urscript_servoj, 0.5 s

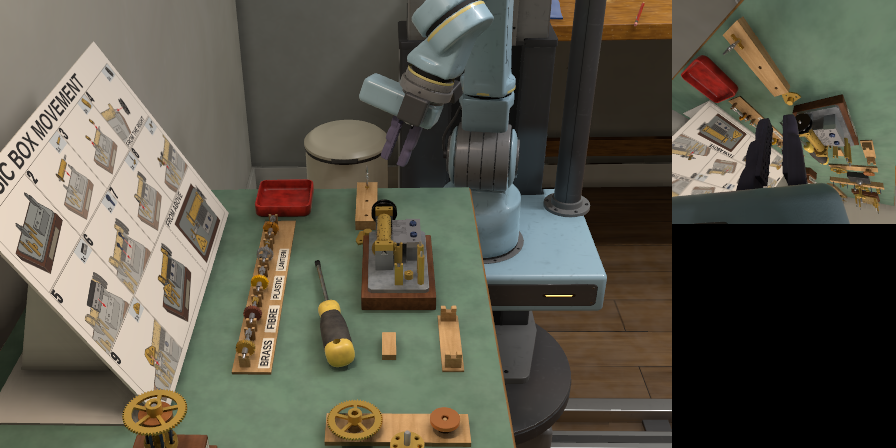R joints 9 -5 -6 110 -42 77 -11, 394 -152 105, 9 -34 -94, 34 90 -29, 13. Torso joints 267. Base. Camera 1441 -172 641, -85 -6 -52, -5 100 -4
servoj([0.1619, -0.0796, -0.0994, 1.9256, -0.7249, 1.3428, -0.1896])
rq_move(211)
set_torso([0.267])
set_base([0.000, 0.000, 0.0000])

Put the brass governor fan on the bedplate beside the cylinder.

servoj([0.0983, -0.1769, -0.1201, 2.0548, -0.8667, 1.2809, -0.9958])
set_base([0.000, 0.000, 0.0001])
